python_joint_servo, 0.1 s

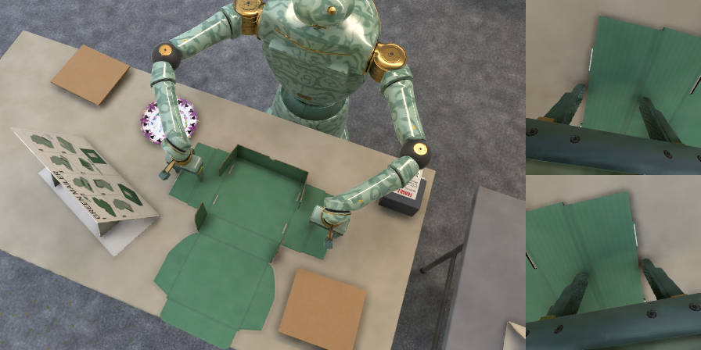R joints 111 36 -103 76 124 -92 65, 645 -237 762, 0 5 -100, 1 -100 -5, 80. L joints 103 39 -88 76 120 -102 69, 643 251 762, 0 -6 -100, 1 -100 6, 80. Torso joints 143. Base. Camera 1118 224 2140, -38 -15 -91, -40 92 1
right.servo_j([1.944, 0.635, -1.796, 1.328, 2.171, -1.610, 1.143])
right.gripper.move(0.080)
left.servo_j([1.794, 0.679, -1.544, 1.332, 2.097, -1.780, 1.210])
left.gripper.move(0.080)
torso.move(0.143)
base.move(0.000, 0.000, 0.000)

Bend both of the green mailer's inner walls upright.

right.servo_j([1.923, 0.639, -1.792, 1.323, 2.155, -1.589, 1.125])
left.servo_j([1.772, 0.682, -1.537, 1.325, 2.079, -1.757, 1.189])
